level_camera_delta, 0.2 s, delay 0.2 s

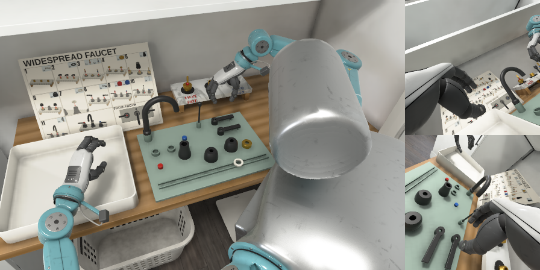R 84 571 788, 0 100 0, -99 0 -12, 44, tips 15 17 124, 21 76 125, 4 77 125. L -265 561 508, 16 52 84, 8 84 -53, 40, tips 15 -19 124, 21 -75 125, 4 -74 125. Base. Camera 709, 1 69 73, 100 -2 0

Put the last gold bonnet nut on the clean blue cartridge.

R529512467500464500501t500499500i500500500m500500500 L500500500500500500501t500501500i500500500m500500500 B500500500
